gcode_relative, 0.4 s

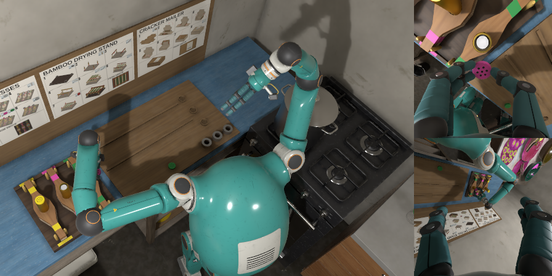R 182 37 636, 0 67 -75, -64 57 51, 126, tips 0 -75 146, 12 74 147, -12 74 147. L 327 483 162, -1 0 -100, 89 -46 -1, 25, tips 0 21 145, 12 -21 146, -12 -21 146. Base. Camera -459 524 1600, 46 -31 -83, -37 -92 13

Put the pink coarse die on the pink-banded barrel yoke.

T2 G91 G1 X-8.4 Y90.5 Z18.9 A0.0 B0.0 C0.0 S11.0
